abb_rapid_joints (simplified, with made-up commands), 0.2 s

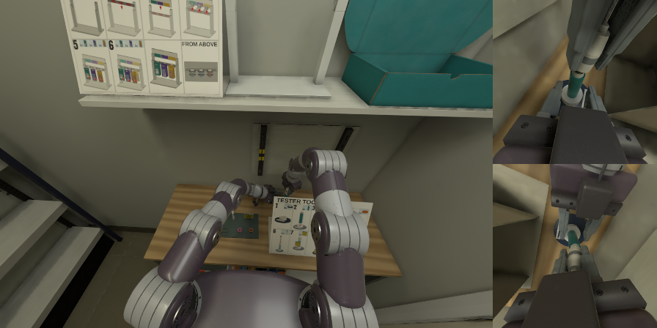R joints 0 54 7 79 0 32 -120, 571 -193 1008, 12 0 -99, 87 48 10, 26. L joints -19 86 8 49 -85 -51 41, 573 -172 943, 15 -87 -47, -99 -17 -1, 45. Torso joints 856. Base. Camera 26 3 1736, 71 4 -70, 5 -100 0
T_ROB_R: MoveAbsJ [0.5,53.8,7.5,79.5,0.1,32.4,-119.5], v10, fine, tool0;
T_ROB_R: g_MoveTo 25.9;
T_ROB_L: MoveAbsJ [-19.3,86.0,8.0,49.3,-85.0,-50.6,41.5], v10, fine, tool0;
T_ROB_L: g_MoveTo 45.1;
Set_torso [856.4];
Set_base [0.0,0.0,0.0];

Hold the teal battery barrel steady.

T_ROB_R: g_MoveTo 0.0;
T_ROB_L: MoveAbsJ [-21.3,91.2,5.0,43.9,-85.7,-49.0,45.2], v150, fine, tool0;
